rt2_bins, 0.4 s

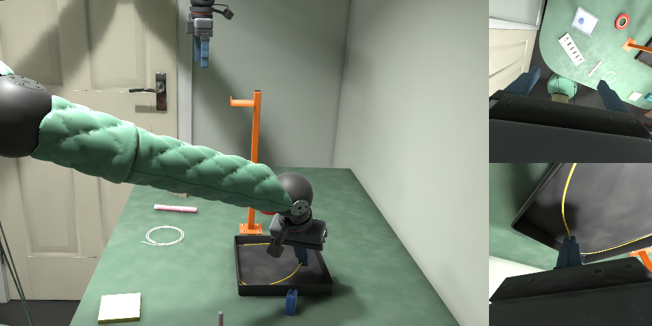R 944 -519 39, 32 28 -90, -78 61 -9, 0. L 798 35 398, 0 0 -100, 0 -100 0, 110. Camera 571 -1365 597, 24 91 -34, 97 -24 4

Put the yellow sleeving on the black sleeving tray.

0 133 138 118 143 140 95 255 128 128 128 128 128 128 0
